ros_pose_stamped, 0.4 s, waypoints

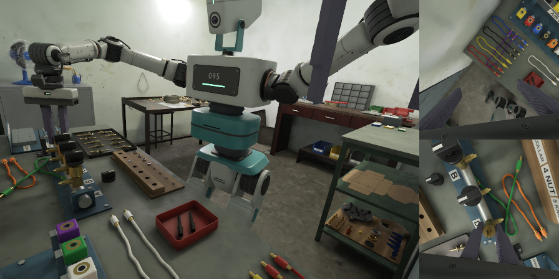R 555 -305 935, 0 0 -100, 71 -70 0, 27. L 464 464 1175, 0 0 -100, 59 -81 0, 128. Base. Camera 811 461 1195, -78 -54 -32, -59 81 8
right_pose: {position: {x: 0.5554, y: -0.3052, z: 0.9345}, orientation: {x: 0.922, y: 0.386, z: 0.001, w: 0.001}}
right_gripper: {position: 0.0273}
left_pose: {position: {x: 0.4637, y: 0.4638, z: 1.1750}, orientation: {x: -0.951, y: -0.310, z: -0.002, w: 0.001}}
left_gripper: {position: 0.1280}
base: {forward: 0.0000, left: 0.0000, turn_left: 0.000}

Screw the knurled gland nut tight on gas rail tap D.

right_pose: {position: {x: 0.5549, y: -0.3054, z: 0.9349}, orientation: {x: 0.932, y: 0.363, z: 0.001, w: 0.001}}
right_gripper: {position: 0.0403}
left_pose: {position: {x: 0.4631, y: 0.4637, z: 1.1748}, orientation: {x: -0.951, y: -0.309, z: -0.001, w: 0.003}}
